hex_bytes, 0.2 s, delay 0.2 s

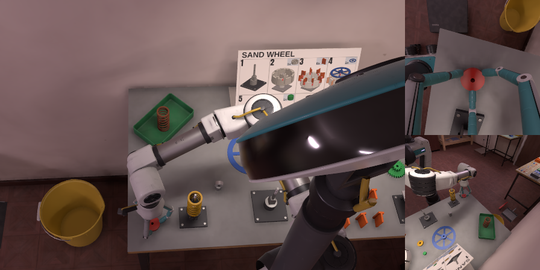R -80 1401 479, 0 100 0, 19 0 98, 42, tips 0 -27 199, 24 13 199, -24 14 200. Base. Camera 1415, 5 87 50, 100 -6 0

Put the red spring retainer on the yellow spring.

8027FD6878057FF83AD8E800800800800800800800800800800800800
